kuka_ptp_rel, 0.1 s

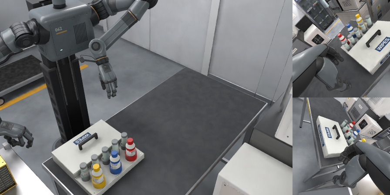R joints -23 68 24 111 99 -72 -50, 420 -464 168, 1 -1 -100, 64 77 -1, 45, tips 17 16 123, 26 77 124, 6 78 124, -13 40 67. L joints 106 51 -112 141 43 -66 118, 424 -14 212, 0 0 -100, -99 16 0, 60, tips 17 -9 124, 27 -85 125, 6 -85 124, -13 -40 67. Torso joints 728. Base. Camera 1349 -598 1039, -58 52 -63, 67 74 0

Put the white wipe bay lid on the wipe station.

END
